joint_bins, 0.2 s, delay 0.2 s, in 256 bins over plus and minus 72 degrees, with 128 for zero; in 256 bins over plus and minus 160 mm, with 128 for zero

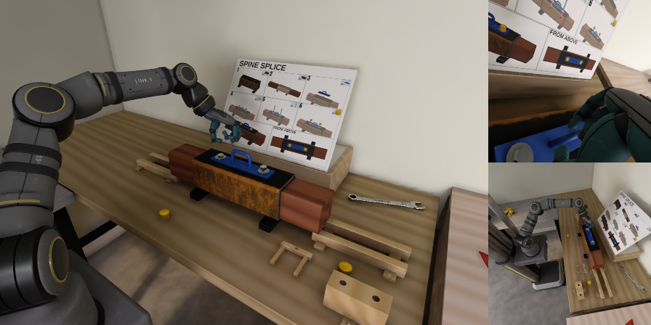R joints -53 51 -69 71 17 63 55, 594 47 1003, 0 0 -100, 57 -82 -1, 13, tips 14 21 91, 14 57 92, 5 36 62. Torso joints 510. Base. Camera 18 -418 1348, 72 50 -48, 57 -82 -2

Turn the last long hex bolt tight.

143 114 145 135 133 116 92 41 128 128 128 128 128 128 128 128 128 128 128 128 128
